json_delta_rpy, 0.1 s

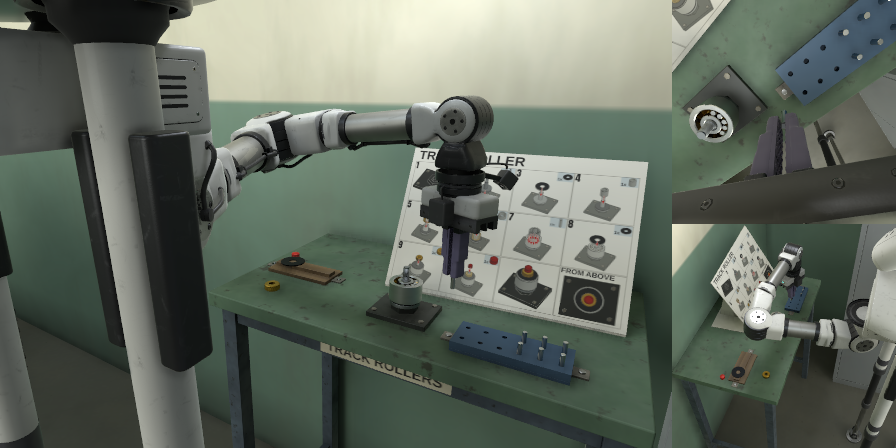R 565 -256 122, 1 -1 -100, -44 -90 0, 5. Base. Camera -85 -439 387, 82 50 -29, 52 -85 0

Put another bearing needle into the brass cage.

{"arm": {"position": {"x": 4.6, "y": 20.3, "z": -0.2}, "grip": 0.00}}
